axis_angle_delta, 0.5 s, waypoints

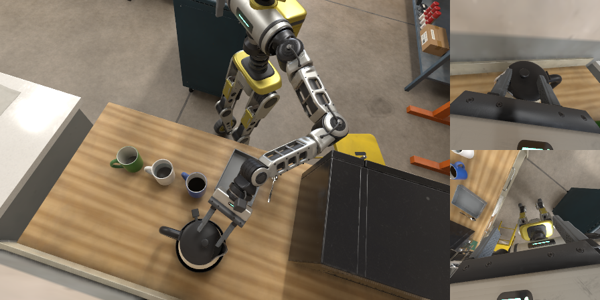R 277 34 487, 0 0 -100, 0 -100 0, 110. L 556 611 255, 80 38 -46, 43 -90 -1, 53. Camera 598 642 912, -27 -33 -90, -88 47 9

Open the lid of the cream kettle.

right position: 0.0 0.0 0.0
left position: 2.4 1.2 -1.2; rotation: 0.58 -0.60 0.55 0.2
